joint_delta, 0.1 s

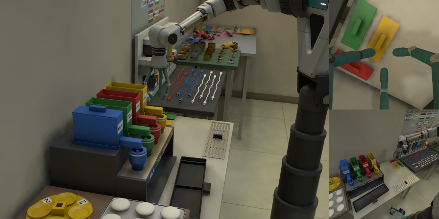R joints 69 79 -96 101 81 -65 -44, 449 -536 141, -1 1 -100, 38 93 0, 37, tips 0 -25 200, 22 12 199, -22 13 199. Torso joints 462. Base. Camera 765 1079 742, -20 -91 -37, -98 20 3

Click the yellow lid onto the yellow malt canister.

R468461449442486588493501t500500500i500500500m500500500 T499 B500500500
